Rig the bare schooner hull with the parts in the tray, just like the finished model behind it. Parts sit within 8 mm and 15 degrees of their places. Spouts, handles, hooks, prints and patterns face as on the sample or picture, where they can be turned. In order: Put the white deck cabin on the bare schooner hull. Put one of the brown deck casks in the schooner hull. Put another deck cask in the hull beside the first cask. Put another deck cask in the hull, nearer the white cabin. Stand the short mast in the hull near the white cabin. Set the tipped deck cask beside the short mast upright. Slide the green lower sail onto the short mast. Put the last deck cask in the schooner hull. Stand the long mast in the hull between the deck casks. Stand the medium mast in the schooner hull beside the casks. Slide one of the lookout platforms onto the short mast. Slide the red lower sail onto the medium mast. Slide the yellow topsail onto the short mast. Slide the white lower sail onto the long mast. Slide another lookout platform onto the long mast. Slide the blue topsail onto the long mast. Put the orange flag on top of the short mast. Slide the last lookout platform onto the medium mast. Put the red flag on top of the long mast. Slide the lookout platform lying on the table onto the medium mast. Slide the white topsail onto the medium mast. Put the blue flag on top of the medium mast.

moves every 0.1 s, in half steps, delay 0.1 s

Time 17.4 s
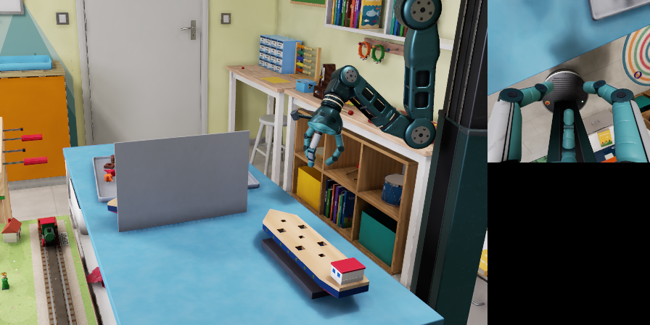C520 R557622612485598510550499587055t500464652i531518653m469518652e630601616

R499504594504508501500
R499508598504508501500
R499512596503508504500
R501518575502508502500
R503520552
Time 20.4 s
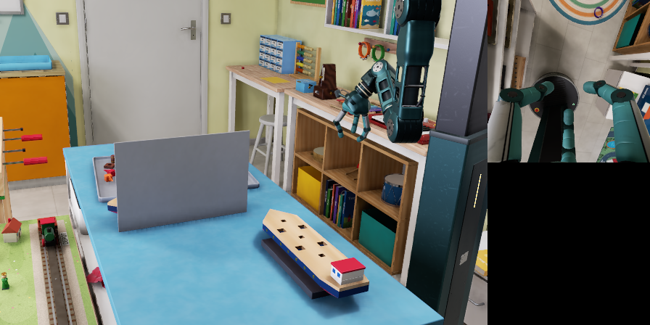C520 R602627694499598521599499512055t500464652i531518653m469518652e623601626

R498500500 B501500464
B500500475
B500500486
R498500498500498500500 B502500496
B512500504
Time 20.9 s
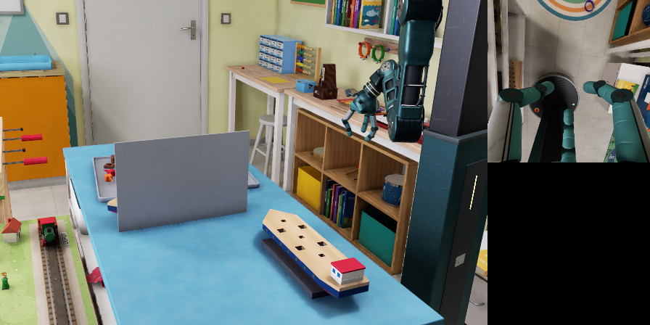C520 R609627697501598521600499503055t500464652i531518653m469518652e624601627

R498500500 B525500510
B539500514
B550501517
B560501521
B564501522
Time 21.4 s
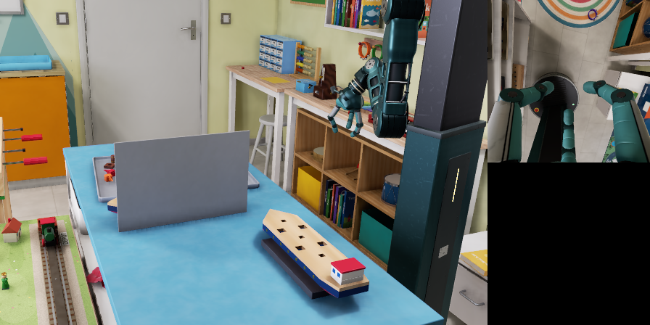C520 R595627710500598521600499508055t500464652i531518653m469518652e615601638

B565501521
B562501522
B557501520
B547501516
B536501512
